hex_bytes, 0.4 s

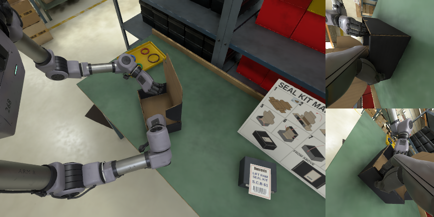R -71 781 361, 18 97 14, -39 -6 92, 4, tips 16 37 124, 21 57 126, 5 56 124, -11 54 121, -29 52 109. L -73 795 608, 71 68 19, -25 0 97, 5, tips 15 -36 124, 21 -55 125, 5 -56 125, -12 -55 122, -29 -52 109. Base. Camera 841, -5 85 52, 100 6 0

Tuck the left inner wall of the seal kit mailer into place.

800800800800800800FFF7F271785B80D8A083F80083481A80081580980281F8027FA8008067ED8027F2F977E28F485E80C78B82F8007D28157FF7CD80C800800800800800800
